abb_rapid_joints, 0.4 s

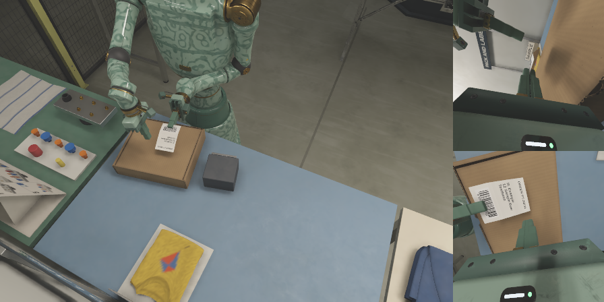R joints 63 -6 -43 65 84 -125 -8, 549 38 161, 7 21 -98, 99 14 10, 0. L joints -7 -2 -36 108 -74 -51 -1, 453 81 126, 99 15 -3, -3 1 -100, 0. Torso joints 368. Base. Camera 1064 586 1060, -51 -23 -83, -37 93 -3
T_ROB_R: MoveAbsJ [63.1,-6.2,-42.6,64.5,84.3,-124.6,-8.4], vmax, fine, tool0;
T_ROB_R: g_MoveTo 0.0;
T_ROB_L: MoveAbsJ [-7.0,-1.5,-36.2,107.8,-73.9,-50.7,-1.3], vmax, fine, tool0;
T_ROB_L: g_MoveTo 0.2;
Set_torso [368.2];
Set_base [0.0,0.0,0.0];

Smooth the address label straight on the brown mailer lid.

T_ROB_L: MoveAbsJ [-1.9,-2.0,-42.0,102.1,-71.3,-58.0,2.7], vmax, fine, tool0;
T_ROB_L: g_MoveTo 0.8;
Set_base [-0.1,-0.1,0.0];
